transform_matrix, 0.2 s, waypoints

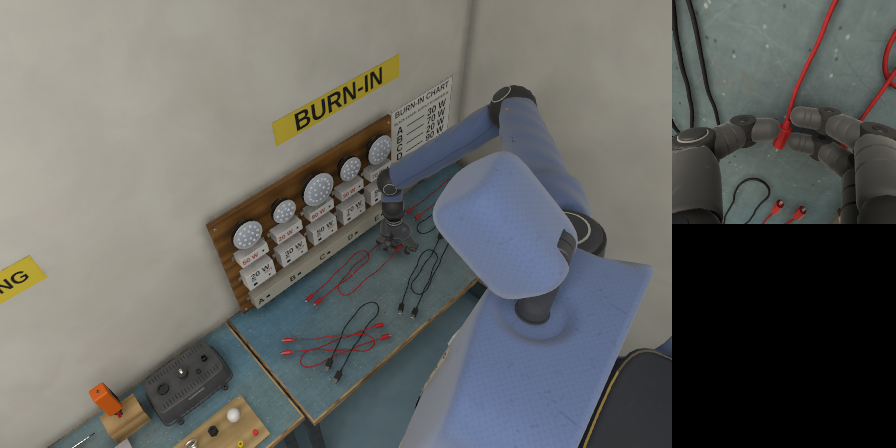R 631 -589 15, -1 -13 -99, 98 18 -4, 8, tips 0 -15 158, 15 16 159, -15 14 160. Base. Camera 8 395 1424, 47 -50 -73, -78 -61 -8
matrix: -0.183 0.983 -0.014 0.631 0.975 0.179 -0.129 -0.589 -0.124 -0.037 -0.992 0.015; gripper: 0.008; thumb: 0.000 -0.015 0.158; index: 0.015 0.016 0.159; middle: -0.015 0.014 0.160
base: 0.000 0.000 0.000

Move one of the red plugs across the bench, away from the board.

matrix: -0.170 0.985 -0.017 0.607 0.978 0.167 -0.127 -0.589 -0.122 -0.038 -0.992 0.035; gripper: 0.000; thumb: 0.000 -0.013 0.156; index: 0.015 0.013 0.158; middle: -0.015 0.010 0.158
